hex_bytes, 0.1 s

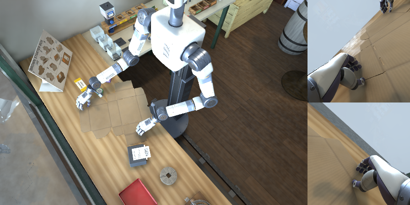R -500 1424 796, -16 98 -14, -72 -21 -66, 31, tips 16 24 124, 21 70 125, 4 70 125, -12 71 122, -27 72 109. L -59 1424 614, -20 98 -9, 90 21 39, 31, tips 15 -23 124, 21 -70 126, 4 -70 125, -12 -71 122, -27 -72 109. Base. Camera 2244, 1 86 51, 100 -2 0

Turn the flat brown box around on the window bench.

89D7F17FC8148167C1A3780080080080080080080080080080080080080080080084D8E37CD808819888A12800800800800800800800800800800800800800800800800800800
